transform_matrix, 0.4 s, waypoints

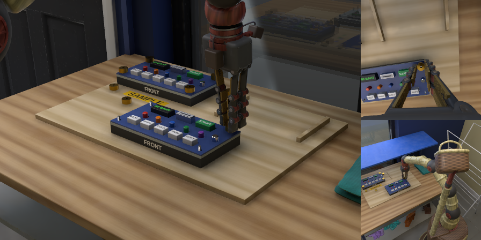R 674 267 77, 7 2 -100, 15 -99 0, 22. Base. Camera -6 -603 589, 49 76 -42, 83 -55 -3
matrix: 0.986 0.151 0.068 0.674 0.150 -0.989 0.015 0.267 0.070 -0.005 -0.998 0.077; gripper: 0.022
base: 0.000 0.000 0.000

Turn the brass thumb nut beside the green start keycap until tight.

matrix: 0.965 -0.253 0.070 0.674 -0.255 -0.967 0.015 0.267 0.064 -0.032 -0.997 0.077; gripper: 0.014
